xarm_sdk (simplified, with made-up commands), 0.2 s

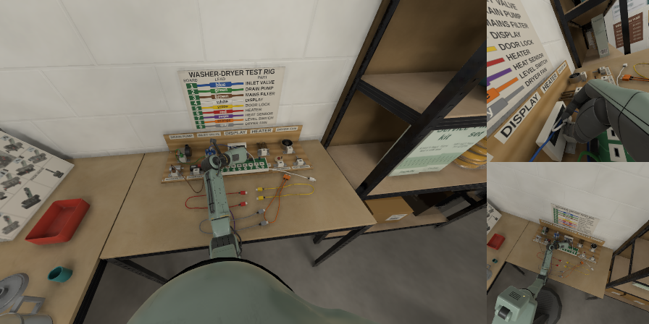R 787 -196 897, 83 -18 -53, -21 -98 1, 0, tips 6 44 147, 25 65 149, 8 54 76, -13 52 67. Base. Head -17 46. Camera 106 -23 1516, 67 -20 -72, -29 -96 0
arm.set_servo_cartesian([787.2, -195.6, 896.7, 178.6, -57.7, -10.9])
arm.set_gripper_position(0)
arm.move_thumb(5.6, 43.9, 146.6)
arm.move_index(25.5, 64.7, 149.2)
arm.move_middle(8.0, 54.2, 75.6)
arm.move_ring(-13.3, 52.3, 67.3)
base.move(0.0, 0.0, 0.0)
head.move(-17.0, 45.8)

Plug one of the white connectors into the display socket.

arm.set_servo_cartesian([782.4, -193.7, 901.5, 179.0, -57.4, -11.2])
arm.move_thumb(18.8, 59.3, 143.1)
arm.move_index(24.3, 52.9, 144.8)
arm.move_ring(-13.3, 52.4, 67.3)
